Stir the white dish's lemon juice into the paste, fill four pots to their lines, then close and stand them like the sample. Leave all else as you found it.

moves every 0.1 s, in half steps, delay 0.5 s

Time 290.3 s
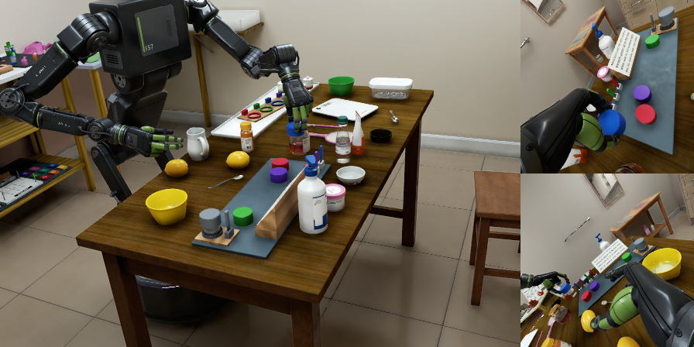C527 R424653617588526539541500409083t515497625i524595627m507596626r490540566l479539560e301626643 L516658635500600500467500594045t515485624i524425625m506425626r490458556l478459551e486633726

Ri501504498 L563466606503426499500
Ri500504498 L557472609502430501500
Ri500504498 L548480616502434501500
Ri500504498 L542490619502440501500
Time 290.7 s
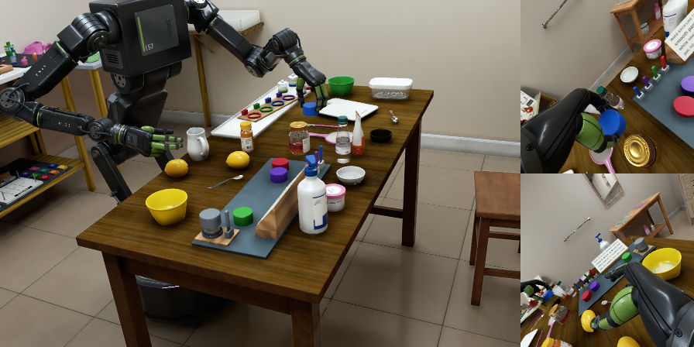C527 R424653617588526539541500409084t515497625i523595627m507596626r490540566l479539560e301626643 L532650658500600500419500558045t515485624i524425625m506425626r490458556l478459551e489635737

Ri500504498 L536496622502442501500
Ri500504498 L533498626503444499500e508500551
Ri501504498 L530500619503448499500e506498550
Ri501505498 L526500607500452500500e498504531
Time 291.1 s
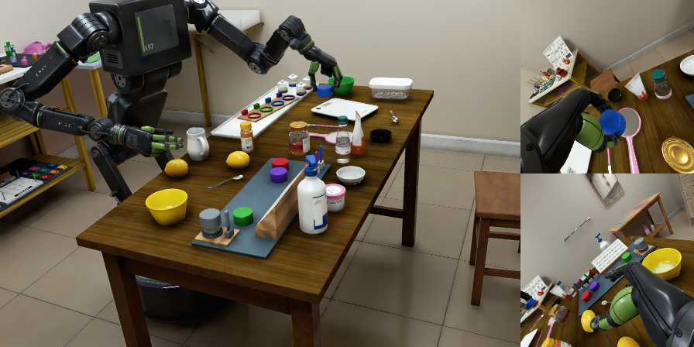C527 R424653617588526539541500409083t515497625i524595627m507596626r490540566l479539560e301626642 L545643681500600499400500509045t515485624i524425625m506425626r490458556l478459551e491634742

Ri501505498 L523496599500456500500e474528480
Ri500505498 L515498606502456501500e458542448
Ri500504498 L502504617503456502500e460536454
Ri500504498 L487502622502460501500e467528474
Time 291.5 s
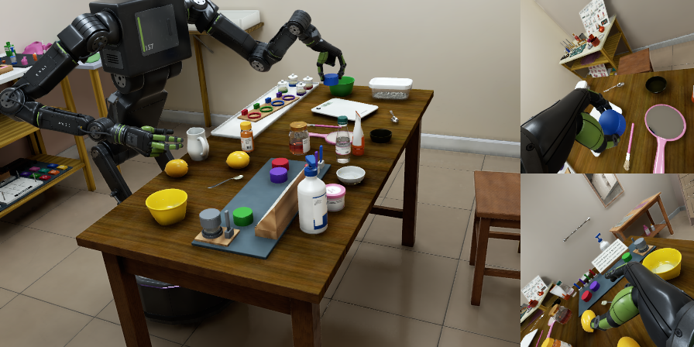C527 R424653617588526539541500409083t515497625i523595627m507596626r490540566l479539560e301626642 L552642704500600500404500471045t515485624i524425625m506425626r490458556l478459551e493634752

Ri500504498 L476502625502464501500e471524490
Ri501504498 L470502624503466499500e477522500
Ri501504498 L467500622503466499500e479518500
Ri501504498 L465498621502468501500e484510484
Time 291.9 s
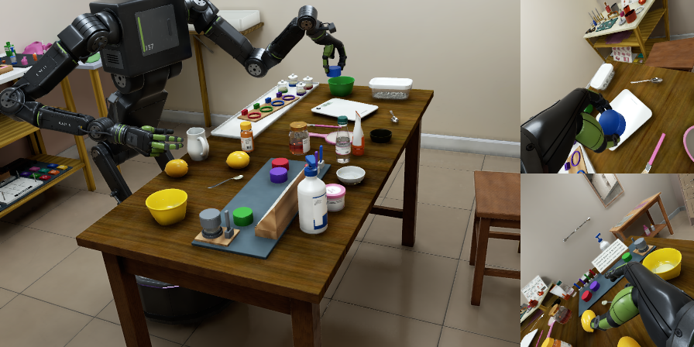C527 R424653617588526539541500409084t515497625i524595627m507596626r490540566l479539560e301626643 L557642730500600499423499437045t515484624i524425625m506425626r490458556l478459551e488639751

Ri500504498 L464498622502468501500e490502469
Ri500504498 L465500621502468501500e500492463
Ri500504498 L464500622502468501500e512482463
Ri500505498 L464500622502470501500e520476477
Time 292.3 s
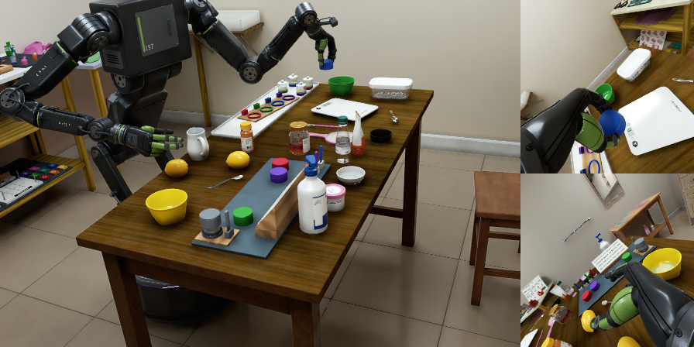C527 R424653617588526539541500409083t515497625i524595627m507596626r490540566l479539560e301626642 L552643757501600499443499418045t515484624i524425625m506425626r490458556l478459551e482644748

Ri500505498 L464502622503468502500e528476500
Ri500505498 L465502621503468502500e529482530
Ri501504498 L464502622502468501500
Ri501504498 L466502623502470501500
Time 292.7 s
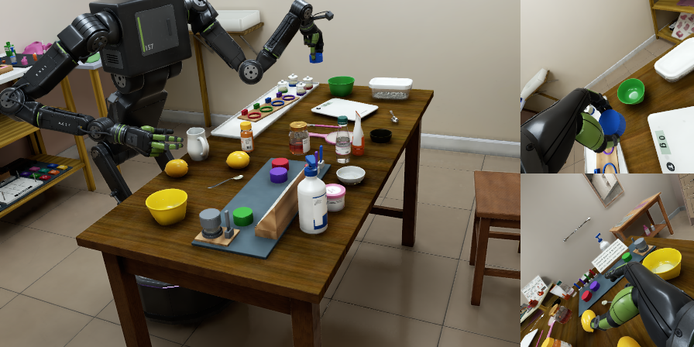C527 R424653617588526539541500409083t515497625i524595627m507596626r490540566l479539560e301626643 L545643780501600499462499407045t515484624i524425625m506425626r490458556l478459551e480645744

Ri501504498 L466506619502470501500
Ri500504498 L467522605502472501500
Ri500504498 L467542589501476498500
Ri500504498 L471568566501482498500
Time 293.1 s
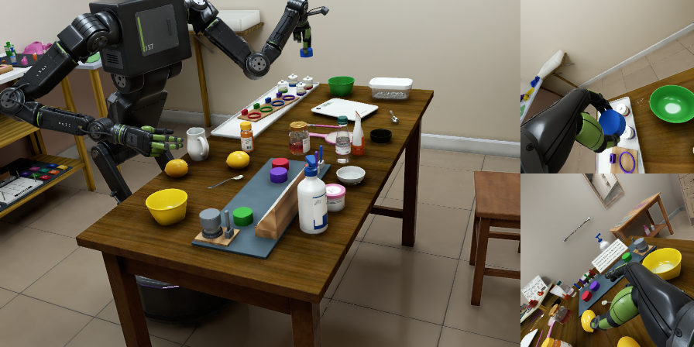C527 R424653617588526539541500409084t515497625i523595627m507596626r490540566l479539560e301626643 L536643809500600499488499401045t515484624i524425625m506425626r490458556l478459551e486640744

Ri500504498 L475584548502486501500
Ri501504498 L481586528502492501500
Ri501505498 L488574516500496500500
Ri501505498 L493554508
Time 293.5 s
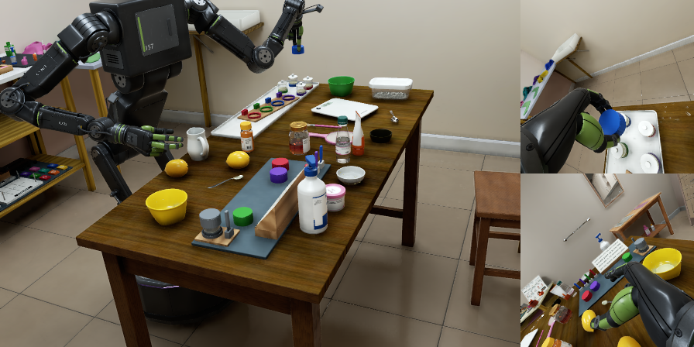C527 R424653618588526539541500409083t515497625i524595627m507596626r490540566l479539560e301626642 L529647834500600499510499400045t515484624i524425625m506425626r490458556l478459551e490637757

Ri500505498 L497532501
Ri500504498 L499514497
Ri500504498 L501504498
Ri500504498
